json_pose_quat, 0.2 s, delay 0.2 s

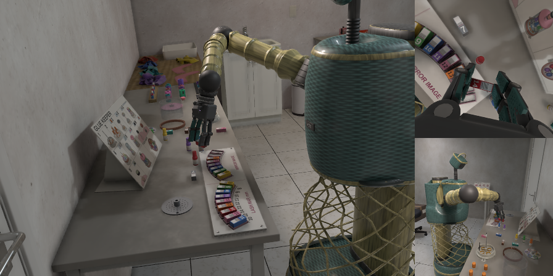R 576 -191 890, 30 9 -95, 52 -85 8, 47. Base. Camera 790 1151 1449, -17 -91 -38, -97 22 -9
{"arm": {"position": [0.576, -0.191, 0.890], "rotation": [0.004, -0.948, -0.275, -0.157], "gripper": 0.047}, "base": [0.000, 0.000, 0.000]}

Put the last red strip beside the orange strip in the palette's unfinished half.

{"arm": {"position": [0.539, -0.156, 0.877], "rotation": [0.025, -0.843, -0.525, -0.114], "gripper": 0.043}}
